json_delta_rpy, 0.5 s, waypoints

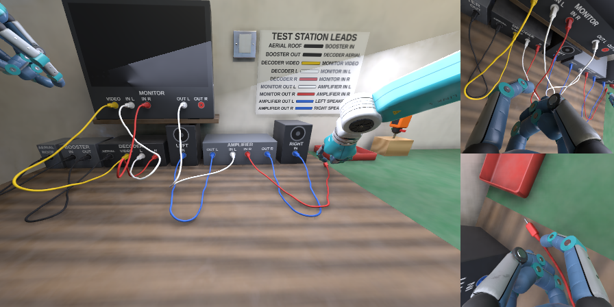R 649 -339 860, 59 -24 -77, -72 29 -64, 0, tips 0 18 96, 15 0 123, 0 -16 68, -15 0 123. L 468 319 1088, 63 -20 -75, 71 -23 66, 0, tips 0 -18 96, 15 0 123, 0 16 68, -15 0 123. Base. Head 0 20. Camera 170 0 1060, 94 0 -35, 0 -100 0

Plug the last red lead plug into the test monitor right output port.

{"right": {"position": {"x": 20.8, "y": -6.9, "z": -9.9}, "rotation": {"roll": 0.0, "pitch": 0.1, "yaw": 0.4}, "thumb": {"thumb_x": 0.0, "thumb_y": 5.9, "thumb_z": -10.5}, "index": {"index_x": 0.2, "index_y": 0.0, "index_z": -0.5}, "middle": {"middle_x": 0.0, "middle_y": -1.0, "middle_z": 10.0}, "ring": {"ring_x": 0.1, "ring_y": 0.0, "ring_z": 0.0}}, "left": {"position": {"x": 0.1, "y": 0.3, "z": 0.1}, "thumb": {"thumb_x": 0.0, "thumb_y": -5.5, "thumb_z": -10.7}, "index": {"index_x": -0.1, "index_y": 0.0, "index_z": 0.0}, "middle": {"middle_x": 0.0, "middle_y": 0.3, "middle_z": 9.6}, "ring": {"ring_x": 0.3, "ring_y": 0.0, "ring_z": -0.1}}, "base": {"forward": 0.1, "left": 0.0, "turn_left": 0.0}}
